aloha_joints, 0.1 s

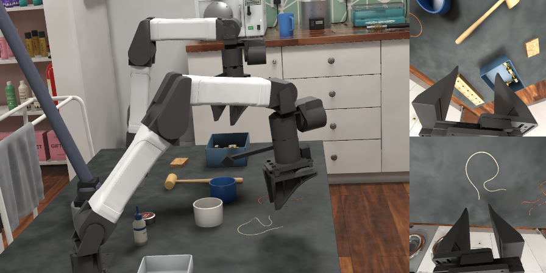R joints 24 43 57 75 91 11, 452 -121 69, 9 3 -100, -22 97 1, 42. L joints 3 9 85 86 90 40, 333 257 167, 0 -1 -100, -61 79 -1, 75. Camera 420 -1452 612, -8 96 -28, 99 6 -8
[0.049, 0.149, 1.481, 1.507, 1.562, 0.702, 1.00, 0.415, 0.745, 0.999, 1.304, 1.584, 0.188, 0.56]

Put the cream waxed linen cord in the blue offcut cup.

[0.049, 0.149, 1.481, 1.507, 1.562, 0.702, 1.00, 0.399, 0.841, 0.817, 1.382, 1.584, 0.195, 0.56]
